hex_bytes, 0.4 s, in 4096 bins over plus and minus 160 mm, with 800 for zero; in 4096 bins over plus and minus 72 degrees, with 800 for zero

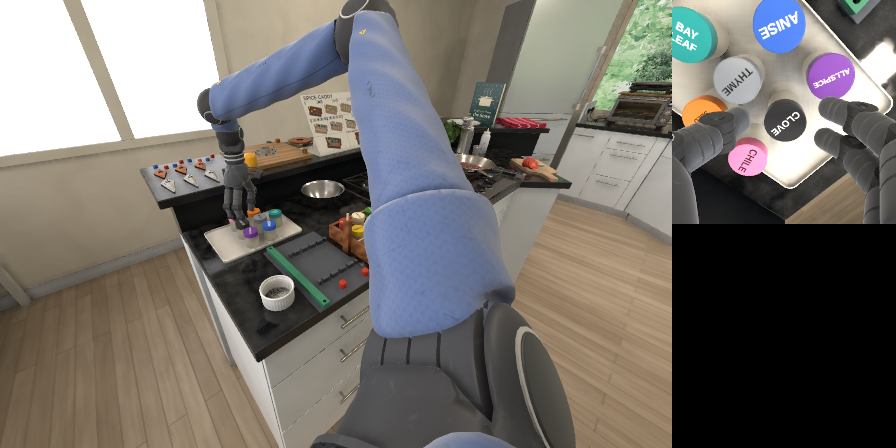R -317 438 798, 0 100 -1, -20 -1 -98, 57, tips 0 -41 176, 15 39 178, -15 39 178. Base. Head -59 31. Camera 543, 0 52 85, 100 0 0

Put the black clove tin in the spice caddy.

72880C8CE8067F78419EF800800800800800800800800800800800800800800
